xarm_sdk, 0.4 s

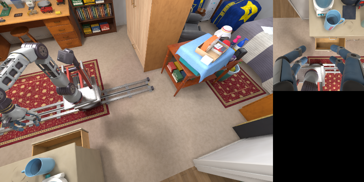R 701 -117 1191, 30 -1 -96, -4 -100 -1, 66, tips 18 -41 146, 18 41 147, -18 41 146, -18 -41 146. Base. Camera 1086 403 1905, -45 20 -87, 37 93 2
arm.set_servo_cartesian([700.7, -117.2, 1190.7, -179.7, -17.2, -2.2])
arm.set_gripper_position(444)
arm.move_thumb(18.0, -41.2, 146.3)
arm.move_index(18.4, 40.7, 146.6)
arm.move_middle(-18.4, 40.5, 146.3)
arm.move_ring(-18.4, -41.1, 146.2)
base.move(0.0, 0.0, 0.0)

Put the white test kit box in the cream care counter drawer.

arm.set_servo_cartesian([700.9, -116.8, 1190.6, -179.7, -17.2, -2.2])
arm.set_gripper_position(445)
arm.move_thumb(18.0, -41.3, 146.3)
arm.move_index(18.4, 40.6, 146.6)
arm.move_middle(-18.4, 40.8, 146.3)
arm.move_ring(-18.4, -41.4, 146.2)
base.move(3.0, 58.2, 5.2)
